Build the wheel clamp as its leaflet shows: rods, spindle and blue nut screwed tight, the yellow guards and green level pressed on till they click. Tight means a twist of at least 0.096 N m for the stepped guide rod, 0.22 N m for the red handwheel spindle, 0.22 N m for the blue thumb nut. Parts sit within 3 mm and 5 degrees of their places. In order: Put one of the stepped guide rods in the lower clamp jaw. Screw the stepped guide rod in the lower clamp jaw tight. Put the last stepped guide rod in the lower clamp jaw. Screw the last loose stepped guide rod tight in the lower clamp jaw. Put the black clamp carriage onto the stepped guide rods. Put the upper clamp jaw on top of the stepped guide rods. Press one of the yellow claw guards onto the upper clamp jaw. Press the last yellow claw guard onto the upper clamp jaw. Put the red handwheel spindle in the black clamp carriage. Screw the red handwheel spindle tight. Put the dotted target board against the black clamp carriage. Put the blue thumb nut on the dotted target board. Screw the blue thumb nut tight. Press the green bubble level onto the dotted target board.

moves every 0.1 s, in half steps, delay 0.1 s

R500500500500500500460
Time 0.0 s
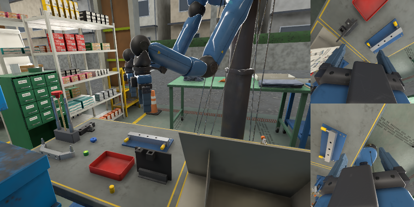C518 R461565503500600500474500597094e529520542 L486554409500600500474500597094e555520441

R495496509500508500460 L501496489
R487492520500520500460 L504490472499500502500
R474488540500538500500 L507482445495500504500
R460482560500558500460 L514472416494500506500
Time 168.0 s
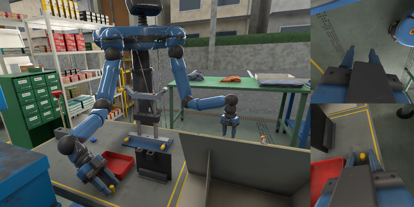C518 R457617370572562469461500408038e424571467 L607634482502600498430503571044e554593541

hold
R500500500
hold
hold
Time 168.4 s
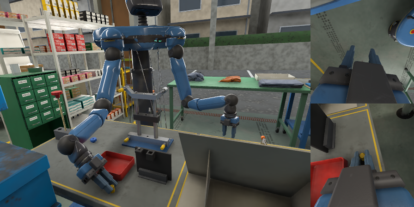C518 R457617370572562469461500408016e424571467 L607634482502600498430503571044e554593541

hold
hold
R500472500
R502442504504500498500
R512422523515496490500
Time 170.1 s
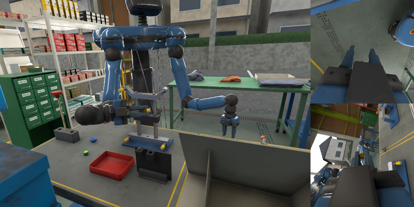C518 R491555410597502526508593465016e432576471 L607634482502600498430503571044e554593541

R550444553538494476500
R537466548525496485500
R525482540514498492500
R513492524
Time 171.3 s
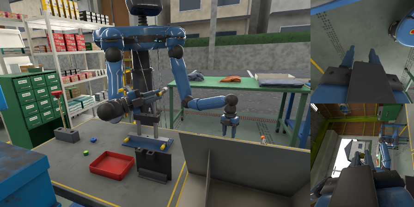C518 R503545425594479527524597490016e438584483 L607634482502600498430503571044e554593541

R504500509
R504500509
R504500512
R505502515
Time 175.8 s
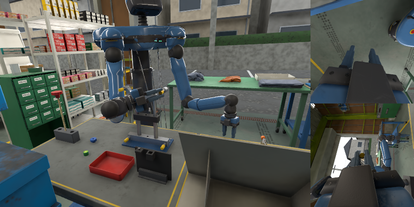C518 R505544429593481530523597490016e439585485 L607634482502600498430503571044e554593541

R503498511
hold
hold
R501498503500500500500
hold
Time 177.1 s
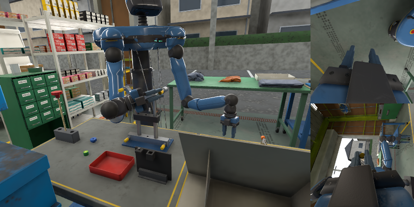C518 R505544429594479528524597491016e439586486 L607634482502600498430503571044e554593541

hold
R500500500500500500515
R500500500500500500512
hold
R500498500
hold
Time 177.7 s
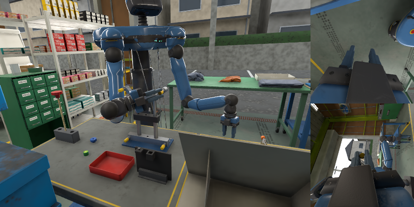C518 R505544429594479528525597492016e439586486 L607634482502600498430503571044e554593541

hold
R498500499
R478504494
R454510487499500502540
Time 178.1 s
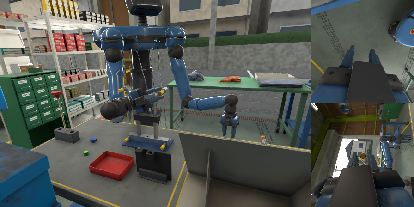C518 R504544428593478528525597492028e439586486 L607634482502600498430503571044e554593541

R431514479495506509540
R416516473489514519540
R404516470481524531540
R394514467477530542531
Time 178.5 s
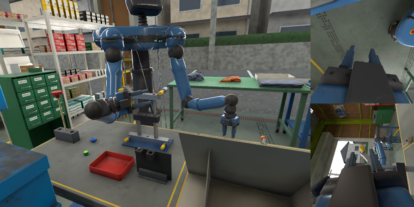C518 R488548423597490522514598484048e433585484 L607634482502600498430503571044e554593541

R391514465474534547500
R390516462471534548500
R388514461471534548500
R385514462473534549500
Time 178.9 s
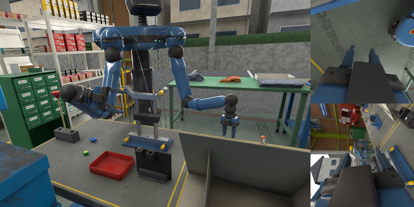C518 R464551415596526495474591466072e422583482 L607634482502600498430503571044e554593541

R384512461473534549500
R384510461474534547500
R383510462474534547500
R386508464473534545500
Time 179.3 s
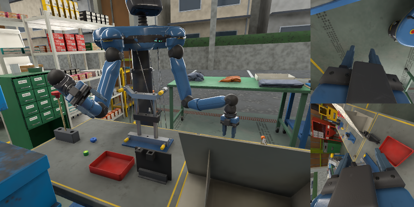C518 R441553408580551467440570462072e413580480 L607634482502600498430503571044e554593541

R410506472478526536500
R438504479486518527500
R462502486490512517500
R479500492494506510500
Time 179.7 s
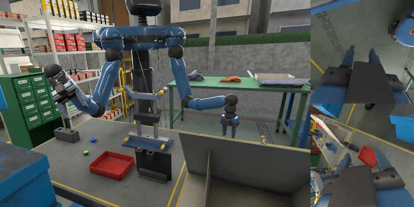C518 R421555402555563445417545468072e409580480 L607633482502600498430503571044e554593541

R490500497
R498500499499502502500
hold
hold
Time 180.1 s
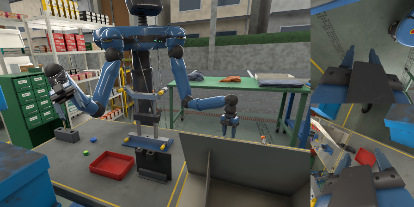C518 R418555401550563441414540469072e409580481 L607634482502600498430503571044e554593541

hold
R500492500e500492500 L500490500e500492500
R500476500e500476500 L500476500e500476500
R499460502e498462499 L500462500e500462500
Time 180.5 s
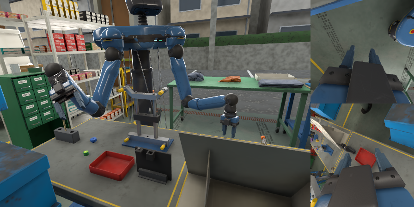C518 R418554400550563441414540469072e409579481 L607632482502600498430503571044e554593541

R499450502e498454496 L499452502e501458498
R499448502e497454493 L499448502e501458498
R500452500e498456496 L500452500e501458498
R500460500e500460500 L500460500e500458500
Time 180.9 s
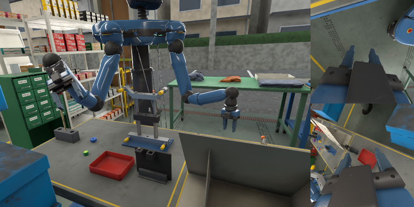C518 R418543401550563441414540469072e409570480 L607621482502600498430503571044e554584541

R500462500e502460501 L500462500e500460500
R500460500e500460500 L500460500e500460500
R500458500e500460500 L500460500e500460500
R500464500e501462503 L500464500e499460502
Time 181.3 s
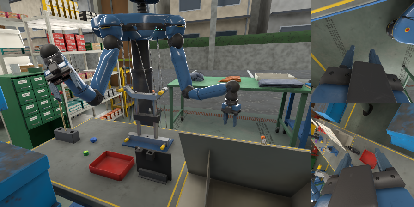C518 R418534401550563441414540469072e409561480 L607613482502600498430503571044e554575541

R500476500e503470507 L499476502e498464503
hold
hold
hold
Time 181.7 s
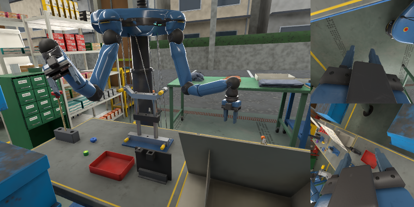C518 R418530401550563441414540469072e409555481 L607609482502600498430503571044e554568541

hold
hold
B499500500
B491502500
B478505500
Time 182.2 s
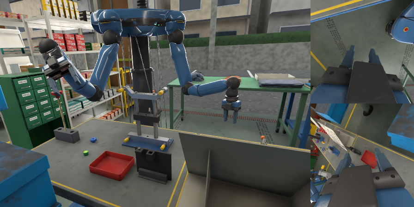C518 R418530401550563441414540469072e409555481 L607609482502600498430503571044e554568541

B465507500
B454509500
L499494509 B446512501
B441513501
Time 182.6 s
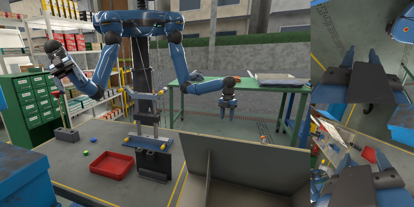C518 R416531414550564442414540469072e408555495 L606609496502600498430503571044e552568555

B441512500
B444512500
B450511501
B458509501
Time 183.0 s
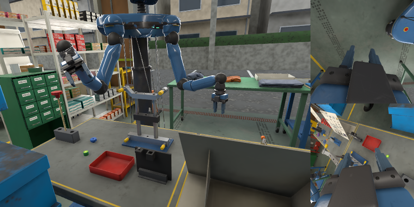C518 R414530441550563441414540469072e405555521 L604608523502600497430503571044e550568582

B470506500
B483503500
B492499500
B490493500
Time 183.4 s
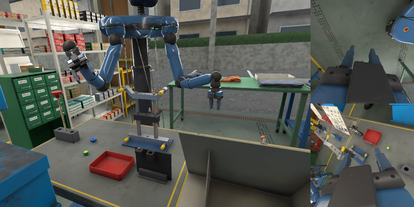C518 R413529456550563441414540469072e404555535 L602608538502600497430504571044e548568596

B481486500
B471480500
B465476500
B464475500
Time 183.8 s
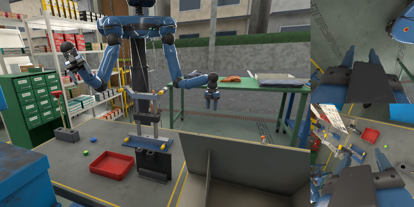C518 R409531457550564442414540469072e397555541 L597610540502600498430502571044e541568602

B469478500
B478485500
B490493500
hold
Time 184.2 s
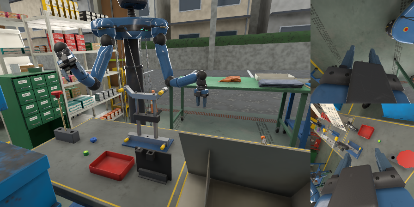C518 R391530472551563441414540469072e384555551 L581608554503600497430504571044e528568612

hold
hold
hold
hold
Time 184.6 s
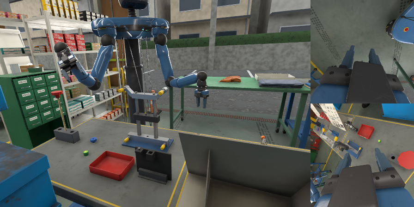C518 R393530470550564442414540469072e384555551 L582609553502600498430503571044e528568612

hold
hold
hold
R480504502498504508500
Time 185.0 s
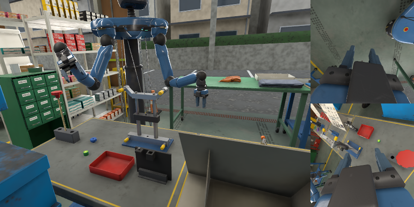C518 R392530471550563441414540469072e383555551 L581608553502600498430503571044e528568612

R453508509497508517500
R425520513495514527500
R407530514493518535500
R409542511492520537500
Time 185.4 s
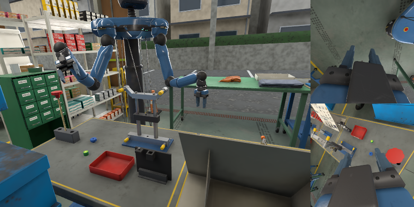C518 R383532472539567437408529474072e382556553 L581609553502600498430503571044e528568612

R420550508494518534500
R443544505495514527500
R464534502498510520500
R484518500
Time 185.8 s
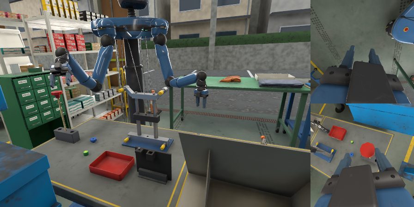C518 R367541474516570431402506484072e384561561 L581609553502600498430503571044e528568612

hold
R500500500
hold
R501502498
R500510488
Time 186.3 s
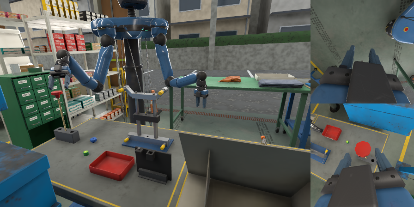C518 R364544474510571430401500487072e385562562 L581609553502600498430503571044e528568612

R502518478
R503522472
R502524473
R503522476499500502500
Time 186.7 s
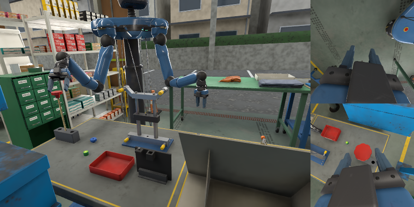C518 R364548470510571430401500487072e385562562 L581609553502600498430503571044e528568612

R504518481
R502510492
hold
R500500500
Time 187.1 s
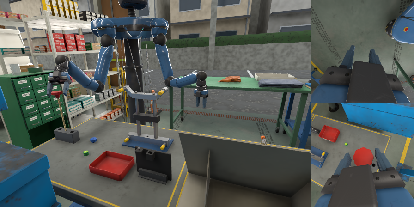C518 R365552466509571430401500487072e387562562 L581609553502600498430503571044e528568612

R500500500500500500460
R500500500500500500460
R500498500500500500460
R500498500500500500460
R500500500500500500460
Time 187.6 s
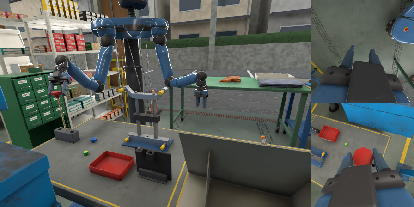C518 R365552466509571430401500487053e387562562 L581609553502600498430503571044e528568612

R500500500500500500490
R500500500500500500490
R500500500500500500490
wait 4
R500474500
R500448500
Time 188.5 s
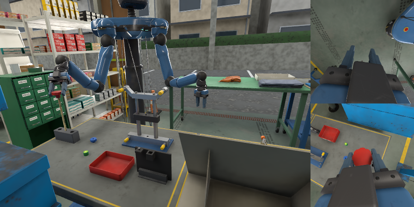C518 R365552466509571430401500487053e387562562 L581609553502600498430503571044e528568612

R500436500
R499440502
R499450502
R503460499
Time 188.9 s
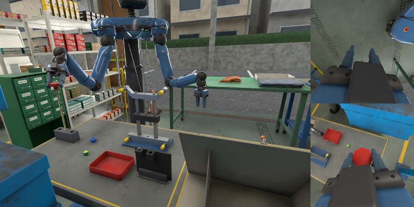C518 R365539466509571430401500487053e383558555 L581609553502600498430503571044e528568612

R518458494498496499500
R536448487497490498500
R562434479494484499500
R583420475494478499500
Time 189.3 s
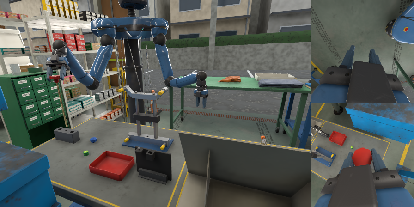C518 R370529464513570430402500482053e382553549 L581608553502600498430503571044e528568612

R591414473492476498500
R594414472492474498500
R594414475492474498500
R595414478490476497500
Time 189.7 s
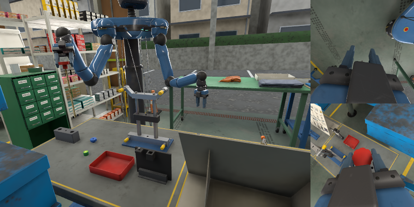C518 R390511458527566430407500464053e385544537 L581609553502600498430503571044e528568612

R597412479489476496500
R597412479490476497500
R596412483490474497500
R597416486492474498500
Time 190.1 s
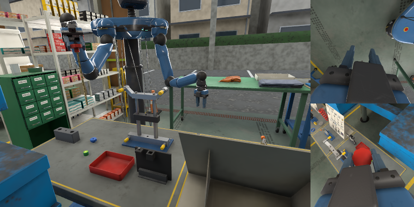C518 R412492453542560432415499447053e392531526 L581609553502600498430503571044e528568612

R598416489494476499500
R599418490494476499500
R601430491496474500500
R604448495497474501500
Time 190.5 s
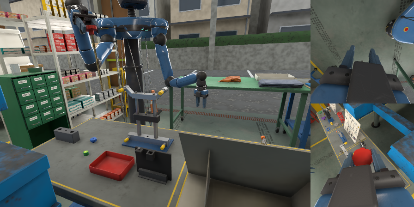C518 R433475450555557439427498432053e401517517 L581609553502600498430503571044e528568612

R609474498501474505500
R613496498505474508500
R618514501508474510500
R621524505510472511500
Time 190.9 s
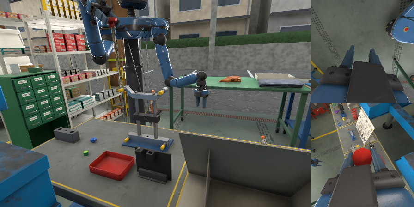C518 R458470449563561452442497419053e415506513 L581609553502600498430503571044e528568612

R620528507510472511500
R610530511510476511500
R578530510506484509500
R543528507504490505500
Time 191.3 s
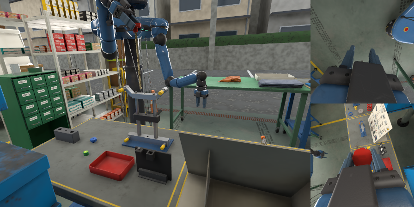C518 R483477450565570470459499409053e430500514 L581609553502600498430503571044e528568612

R515518502
hold
hold
hold
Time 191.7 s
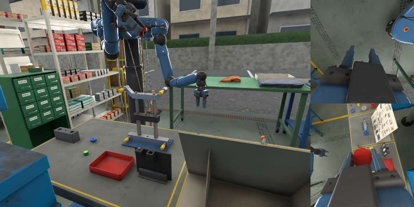C518 R487481451565571473462500408053e433500516 L581609553502600498430503571044e528568612

hold
hold
R499500502
R499506502
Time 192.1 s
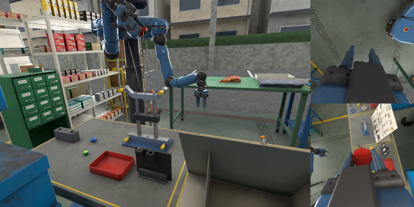C518 R487481451565571473462500408053e433500515 L581609553502600498430503571044e528568612

R499510502
R500510500
R500510500
R499510502
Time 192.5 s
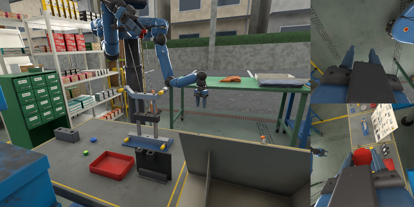C518 R487483451565571473462500408053e433502516 L581609553502600498430503571044e528568612

R499508502
R499510502503500499500
R499508502
hold
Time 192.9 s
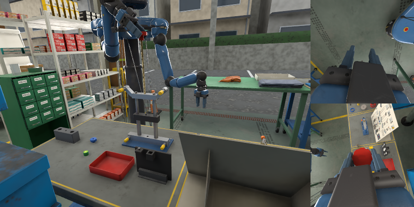C518 R487485451565571473462500408053e433504516 L581609553502600498430503571044e528568612

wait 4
R500496504
hold
hold
hold
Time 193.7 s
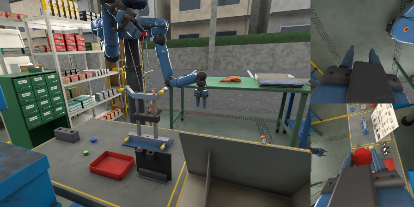C518 R487486451565571473462500408053e433504516 L581609553502600498430503571044e528568612

R500520504
R500546504
R499564502
R500570500
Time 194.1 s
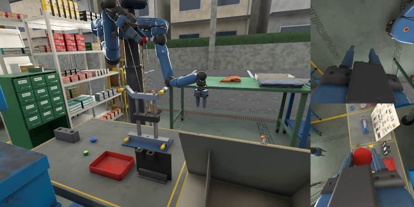C518 R487492451565571472461499408053e432509518 L581609553502600498430503571044e528568612

R499572502
R501568503
R501550503
R501532503
